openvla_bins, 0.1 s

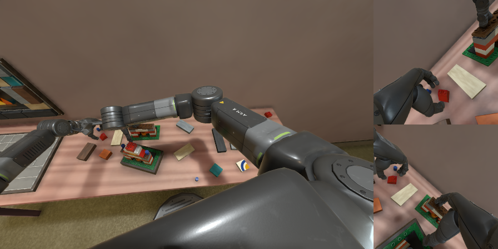R -265 35 643, 1 66 75, -18 -74 65, 90, tips 15 -6 124, 24 99 126, 7 100 126, -10 40 66, -21 39 60. L -471 47 723, -1 59 81, -15 80 -58, 43, tips 14 -18 124, 24 -76 125, 6 -76 126, -9 -40 66, -21 -39 60. Base. Head -20 54. Camera 663, 0 -59 -81

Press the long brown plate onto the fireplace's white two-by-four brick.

128 131 132 128 128 128 240 128 128 128 128 128 128 128 128 128 128 128 128 128 128 128 128 128 128 128 121 118 114 128 128 128 128 128 128 128 128 128 128 128 128 128 128 128 128 128 128 128 128
